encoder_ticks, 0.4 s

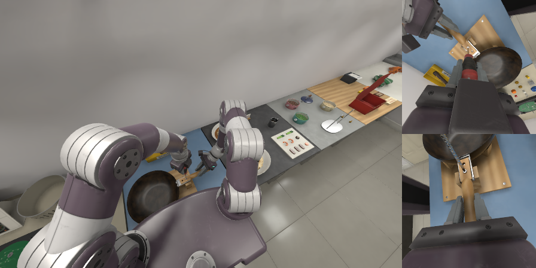R joints 23 39 47 95 60 43 9, 301 -151 112, -10 68 -72, 99 1 -13, 27. L joints -47 12 31 104 1 33 -97, 293 -66 262, 0 -1 -100, -60 80 0, 30. Torso joints 883. Base. Camera 10 -33 892, 56 -25 -79, -41 -91 0
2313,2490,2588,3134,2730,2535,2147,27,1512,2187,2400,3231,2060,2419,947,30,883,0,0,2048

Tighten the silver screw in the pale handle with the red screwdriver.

2313,2491,2587,3134,2728,2536,2149,17,1517,2187,2405,3234,2045,2409,333,21,883,0,0,2048
